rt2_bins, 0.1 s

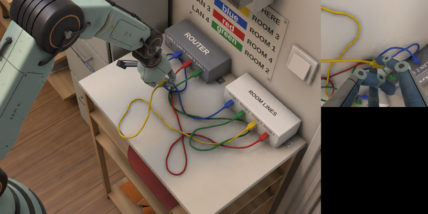R 510 217 66, 24 12 -96, 85 46 27, 21, tips 0 28 102, 13 4 147, -13 4 147. Base. Camera 156 -559 1149, 24 53 -82, 91 -42 0

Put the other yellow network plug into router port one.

0 129 147 128 129 125 132 244 128 128 128 128 128 128 128 128 128 128 128 128
